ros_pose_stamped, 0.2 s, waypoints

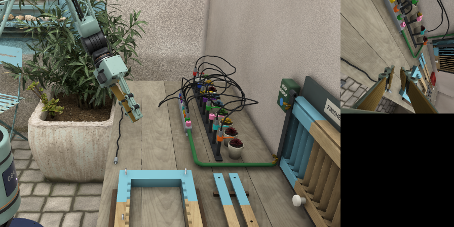R 635 62 122, 50 -48 -72, 45 -57 69, 23. Base. Camera 659 -1164 756, 9 89 -45, 100 -7 5
pose: {position: {x: 0.6347, y: 0.0621, z: 0.1219}, orientation: {x: 0.870, y: 0.322, z: 0.163, w: 0.335}}
gripper: {position: 0.0235}
base: {forward: 0.0000, left: 0.0000, turn_left: 0.000}

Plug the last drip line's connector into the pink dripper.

pose: {position: {x: 0.6185, y: 0.0269, z: 0.1245}, orientation: {x: 0.834, y: 0.405, z: 0.071, w: 0.367}}
base: {forward: -0.0005, left: 0.0000, turn_left: 0.000}
